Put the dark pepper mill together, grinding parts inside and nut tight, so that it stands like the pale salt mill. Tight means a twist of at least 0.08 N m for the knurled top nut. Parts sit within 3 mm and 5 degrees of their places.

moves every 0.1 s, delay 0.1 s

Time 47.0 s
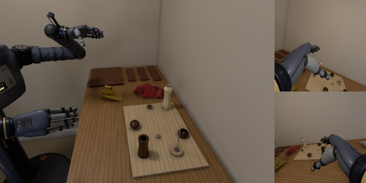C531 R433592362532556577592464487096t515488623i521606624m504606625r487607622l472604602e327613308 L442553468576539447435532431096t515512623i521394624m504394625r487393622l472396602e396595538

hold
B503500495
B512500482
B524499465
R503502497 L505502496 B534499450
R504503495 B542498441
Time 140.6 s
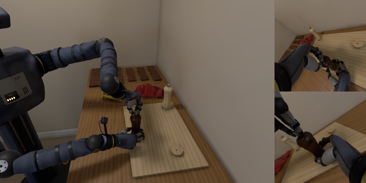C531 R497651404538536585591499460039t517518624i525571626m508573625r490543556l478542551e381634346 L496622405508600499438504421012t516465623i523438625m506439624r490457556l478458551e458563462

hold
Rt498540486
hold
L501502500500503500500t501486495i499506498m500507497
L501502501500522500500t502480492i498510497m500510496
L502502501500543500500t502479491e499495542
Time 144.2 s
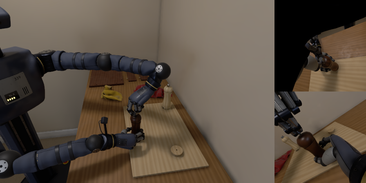C531 R497651404538536585591499460039t516518624i524571626m507573626r490543556l478542551e381634346 L497622405493600503586504551012t516465623i523438626m506438625r490457556l478458551e459580455

L501505501501464500500t500503500i500497500m500497500e504500562
L501503503500454500500t500503500i500496500m500496500e500501572
L501502502499448500500t500506500i500495500m500495500r500501502l500501501
L500501501499448500500i500497499m500497500r500500504l501503503
L500501500499451500500t499504501i500499500r500501504l500501504e487490550
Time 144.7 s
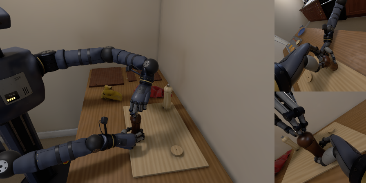C531 R497651404538536585591499460039t516518624i524571626m507573625r490543556l478542551e381634345 L497623406493600499521503598024t516472624i523432625m506433625r490458558l478459552e458579489

L501501500499454500500r500502506l500501503
L500502500499459500500t499501500i501500500r500502505l500499504e488483528
L500502500499462500500r500501504l501501504
L500501500499464500500t500501500l501501504
L500501499500464500500r500500502
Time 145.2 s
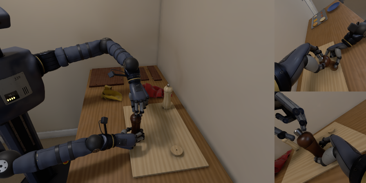C531 R497651404538536585591499460039t516518624i524571626m507573625r490543556l478542551e381634345 L497623406496600494453504588026t515474624i524432625m506433625r490460564l479461558e453572501

L500501499500464500500
L501501499500464500500e503496491
L501501499500460500500
L502501498500455500500
L501501498500450500500e510488461
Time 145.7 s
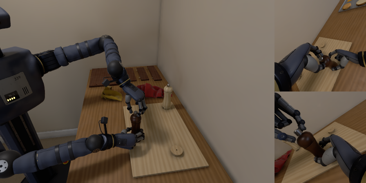C531 R497651404538536585591499460039t516518624i524571626m507573625r490543556l478542551e381634346 L496623406501600492407504537027t515474624i524432625m506433625r490460566l479461560e454568499

L501501498500446500500
L502500498501444500500
L501501498501444501500e506496441
L501502498501444501500
L501502499501444501500e497494441
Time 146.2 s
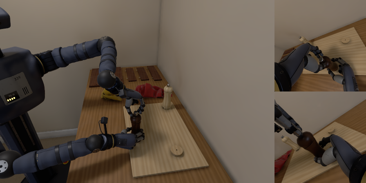C531 R497651404538536585591499460039t516518624i524571626m507573626r490543556l478542551e381634346 L497622405508600497426504433027t515474624i524432625m506433625r490460566l479461560e458564468

L501502499501456503500e492486452
L502500499501479507500
L502500500500495508500e498497491
hold
hold
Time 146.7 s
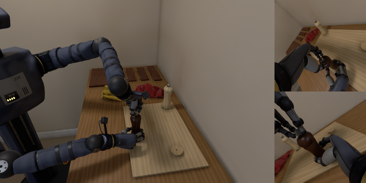C531 R497651404538536585591499460039t516518624i524571626m507573626r490543556l478542551e381634346 L497623405500600500458500409027t515474624i524432625m506433625r490460566l479461560e456560455

hold
Rt497539486
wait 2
Lt500495500i500504501m500504501
hold
Lt500495500i500505500m500505500
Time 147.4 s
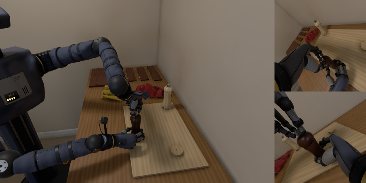C531 R497651404538536585591499460039t516518624i524571626m507573626r490543556l478542551e381634346 L497623405500600500457500410021t515471625i524435626m506435626r490460566l479461560e456561455

Lt500495500i500507500m500506500
Lt500495500i500507500m500506500
Lt500498500i500506500m500506500
Lt500494498i499503498m500503498
Lt501484494i498506497m500506496r500500498l500499498
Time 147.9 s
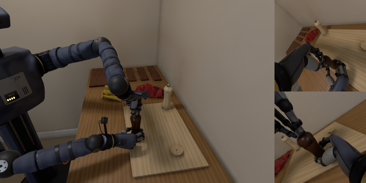C531 R497651404538536585591499460039t516518624i524571626m507573626r490543556l478542551e381634346 L497623405500600500457500410014t515470625i524441626m506441626r490460566l479461560e456561455

Lt503474490i498510496m499509495r500500497l501500497
Lt503474490i498512496m499512495l501500497
L501498499i497513495m499512494r500500497l501500497
L501494499r500500497
L502493499500512500500l500500498
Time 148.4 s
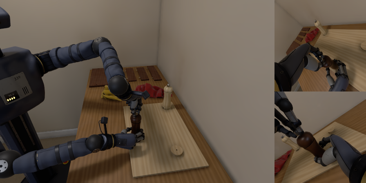C531 R497651404538536585591499460039t516518624i524571626m507573626r490543556l478542551e381634346 L497622405500600500457500410010t515466624i524441625m506441625r490460562l479461556e456561455

L502496500500534500500r500500497l500500498
L501496501500550500500e500488542
L500496501499555500500m500511495r500499497l500499498e498490549
L500496500499555500500e497496552
L500496500500555500500e496504553
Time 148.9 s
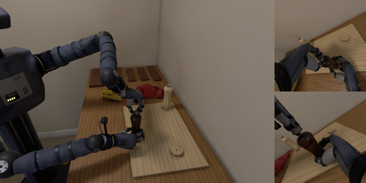C531 R497651404538536585591499460039t516518624i524571626m507573626r490543556l478542551e381634345 L497622405500600500404500473010t515466624i524441625m506441625r490459558l479460552e456557476

L501496500500555500500r500499498l500499499e494508551
L501497500499554500500e493512546
L501497500499551500500
L501496500499545500500r499499499l500499499
L502496499499541501500
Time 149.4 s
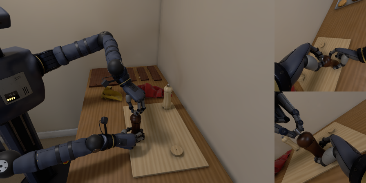C531 R497651404538536585591499460039t516517624i524571626m507573625r490543556l478542551e381634345 L496622405501600501418500557010t515466624i524441626m506441625r490458556l478459551e454562495

L502496499499539501500
L502496499498538501500
L502496499499538500500e505522497
L502497500499540500500e508524489
L501497500500543500500
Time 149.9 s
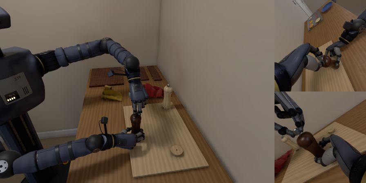C531 R497651404538536585591499460039t516517624i524571626m507573625r490543556l478542551e381634345 L497622405500600501477500597010t515466624i524441626m506441625r490458556l478458551e454571499

L501497499500546500500
L501497498500551500500
L501497499500554500500e512502443
L501497499500556500500
L501496499501549500500
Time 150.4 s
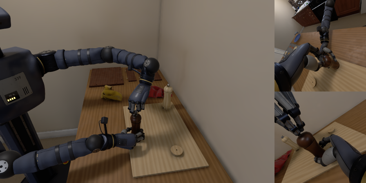C531 R497651404538536585591499460039t516518624i524571626m507573626r490543556l478542551e381635345 L497622405501600499572500570010t515466624i524441626m506441625r490458556l478458551e460579472

L500496499501528501500
hold
hold
hold
hold
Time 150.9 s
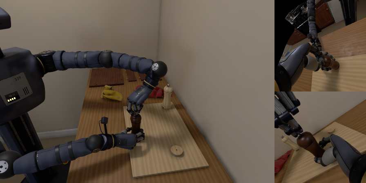C531 R497651404538536585591499460039t516518624i524571626m507573626r490543556l478542551e381635345 L497622405499600499586501550010t515466624i524441626m506441625r490458556l478458551e460579462

hold
L500501499t501484495i499509497m500508497
L500505499500497500500t500496499i500502499m500502499
L501505500500478499500t500501500i500499500m500499500e502502532
L501504501501456500500t501502500i499497500m500498500e498499561
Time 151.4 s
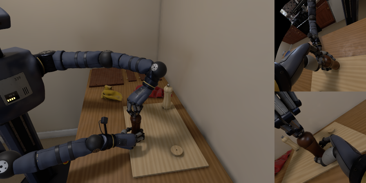C531 R497651404538536585591499460039t516518624i524571626m507573626r490543556l478542551e381634346 L497623404501600500579500561013t515468624i524440626m506440626r490458556l478458551e461579467

L501502503500446500500t501503500i499496500m500496500e495497566
L500501502499445500500t500505500i499495500m500494500r500500501l500500501
L500502500499448500500t500506500i500494500m500493500r500500503l500502504e488492549
L500502499499453500500t500504500r500501503l500501503e488485536
L500502500499456500500r500502507l501501504
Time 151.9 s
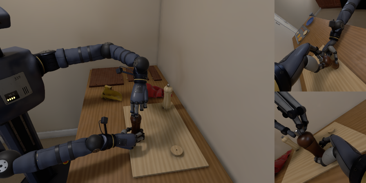C531 R497651404538536585591499460039t516518624i524571626m507573626r490543556l478542551e381634345 L497622405500600501495499600027t515474624i523433626m506432626r490458558l478459554e456575495

L501502500499459500500r500500504e492482515
L501502499499461500500r500500504l501502504
L500501499500462500500r500500502
L500501499500461500500r500500502l501501503e500492496
L501501499500460500500m500501500r500500502
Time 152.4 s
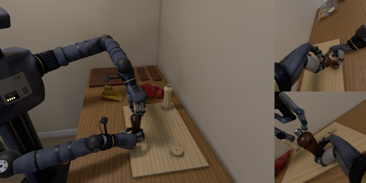C531 R497651404538536585591499460039t516518624i524571626m507573626r490543556l478542551e381634345 L496623405500600500434500575028t515475624i524432626m506432626r490459564l479461558e453568499

Rt496539487i498479493 L502501499500455501500l500500501
L502501499500450501500r500501501
L502501498500446500500
L502501498501445500500e508492450
L501501499501444500500
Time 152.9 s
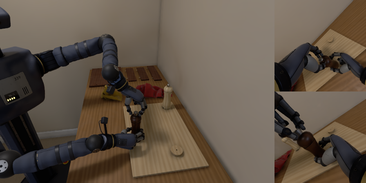C531 R497651404538536585591500460039t516518624i526571625m507573626r490543556l478542551e381634346 L497623405500600499400500495028t515475624i524432626m506432626r490460566l478461559e457564486

L501501500501444500500e503498446
L501502500501444501500e500500447
L501502499501444502500e495496447
L500501499501460501500
L500500499501483500500
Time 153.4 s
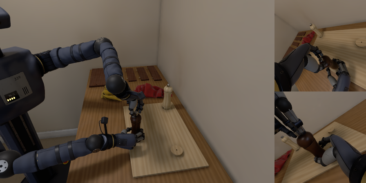C531 R497651404538536585591500460039t516517624i526571625m507573626r490543556l478542551e381634346 L497623405500600500451500413028t515475624i524432626m506432626r490460566l478461559e457562459

hold
hold
hold
hold
hold
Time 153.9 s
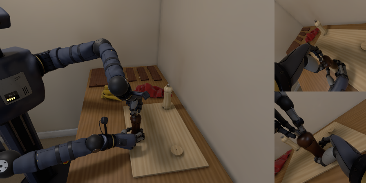C531 R497651404538536585591500460039t516518624i526571625m507573626r490543556l478542551e381634345 L497623405500600500458501409028t515475624i524432626m506432626r490460566l478461559e457562455

Lt500498500i500502500m500503500
Lt500495500i500506500m500506500
Lt500495500
Rt497539487 Lt500495500i500506500m500506500
Lt500496500i500506500m500506500
Lt500496500i500506500m500506500
